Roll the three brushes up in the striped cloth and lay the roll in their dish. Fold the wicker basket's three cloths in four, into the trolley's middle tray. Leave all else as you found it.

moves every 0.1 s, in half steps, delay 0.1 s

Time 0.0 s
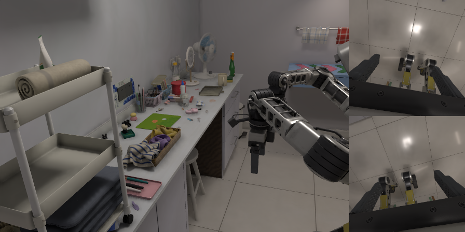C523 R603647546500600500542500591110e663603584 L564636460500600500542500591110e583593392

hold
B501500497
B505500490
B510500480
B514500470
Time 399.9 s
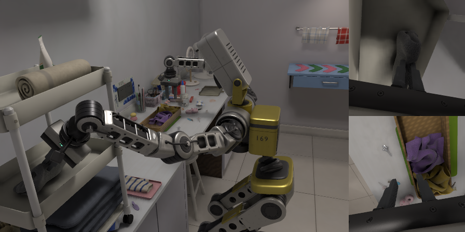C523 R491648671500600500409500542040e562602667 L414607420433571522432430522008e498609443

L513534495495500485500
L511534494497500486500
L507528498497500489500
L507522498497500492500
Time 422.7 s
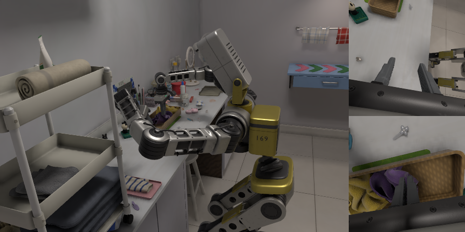C523 R478668661501600505460505409004e549611665 L463637556527576559592496462049e480614462

R494456494500520506500
R493456496499520507500
R494456497499520507500
R494456497500520506500e503476491
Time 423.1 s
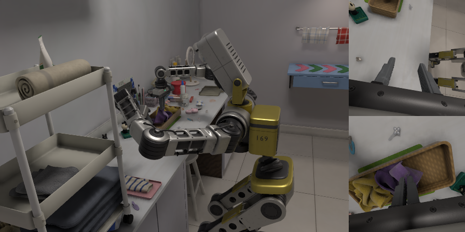C523 R476658660497600504446502416004e550608664 L463637556527576559592496462049e480614462

R493456496500520506500
R493456496500520506500
R494456497499520507500
R494454494499520507500
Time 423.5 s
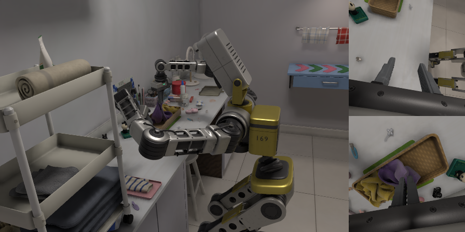C523 R475648659493600505434499425004e550604662 L463637556527576559592496462049e480615462

R494456494500522506500
R494456494500522506500
R494456494499520507500
R494456492499520507500
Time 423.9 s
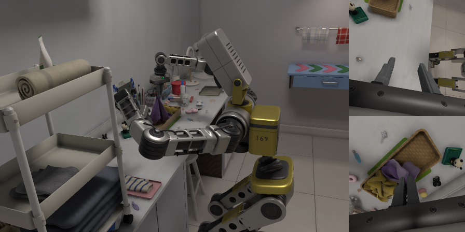C523 R474638658489599506423495437004e550600660 L463637556527576559592496462049e480615462

R494458492499522507500e504476487
R496458490499522507500
R497456489497520509500
R497456489497520509500
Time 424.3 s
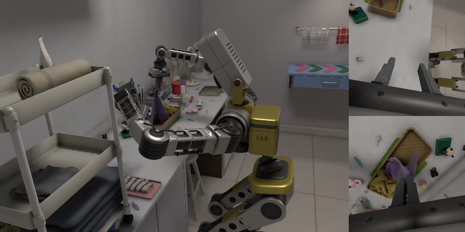C523 R473629656484599507414490450004e550595658 L463637556527576559592496462049e480614462

R495456487499522507500
R495458487499522507500
R495458487497522509500
R498458487499522510500
